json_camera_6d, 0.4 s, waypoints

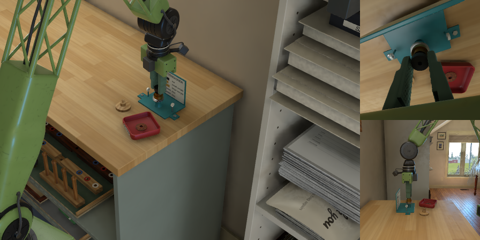R -65 -88 1797, -3 77 63, 64 50 -59, 25. Camera 1130, 3 -77 -63
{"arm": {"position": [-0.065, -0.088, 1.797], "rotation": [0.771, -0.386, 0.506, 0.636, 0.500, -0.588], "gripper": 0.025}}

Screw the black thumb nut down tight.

{"arm": {"position": [-0.065, -0.089, 1.796], "rotation": [0.999, -0.001, 0.044, 0.035, 0.631, -0.775], "gripper": 0.015}}
